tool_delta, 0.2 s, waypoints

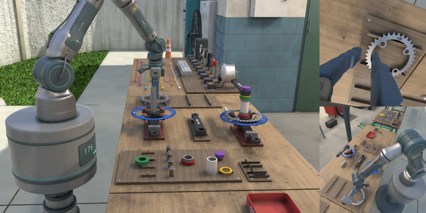R -21 469 1580, 0 100 -3, -4 3 100, 30. Base. Camera 513, 0 32 95, 100 0 0

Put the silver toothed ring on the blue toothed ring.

R500500507500500500496
